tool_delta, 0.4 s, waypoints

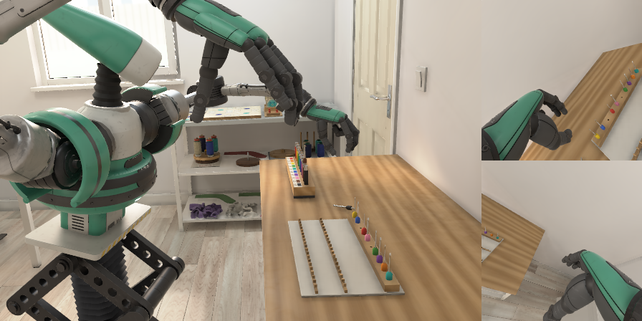R -1 88 507, 0 100 0, 97 0 -23, 96, tips 15 -12 123, 21 106 124, 4 106 125, -13 107 122, -28 104 102. L 256 306 1121, 29 95 -10, -85 30 44, 31, tips 15 -24 124, 24 -68 126, 6 -73 125, -10 -40 66, -22 -39 60. Base. Camera 522, -1 28 96, 100 5 0

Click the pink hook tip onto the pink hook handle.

R500500500500500500500 L582439516486505518487t500494499i500506499m501508499r500500500l501500499 B500500500
